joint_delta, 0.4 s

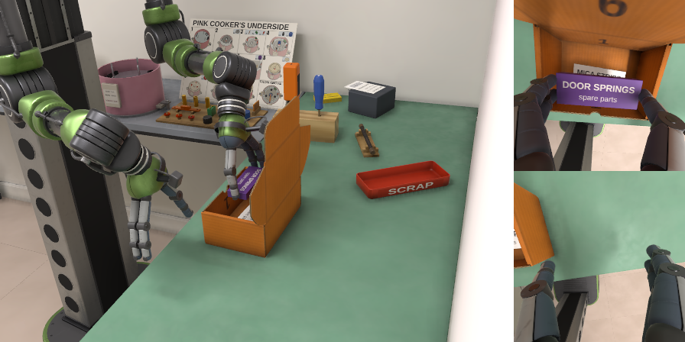R joints 19 1 98 42 -102 71, 489 -272 123, 21 1 -98, 7 -100 0, 126, tips 0 -76 146, 12 74 147, -12 74 147. L joints -26 7 90 29 -66 115, 521 -27 121, 21 3 -98, 15 -99 0, 115, tips 0 66 146, 12 -66 147, -12 -66 147. Torso joints 763. Base. Camera 1090 -875 696, -47 74 -48, 86 51 -5

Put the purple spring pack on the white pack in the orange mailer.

Rt500500500i500500500m500500500 L502504433517554463485t500492502i500508502m500506501
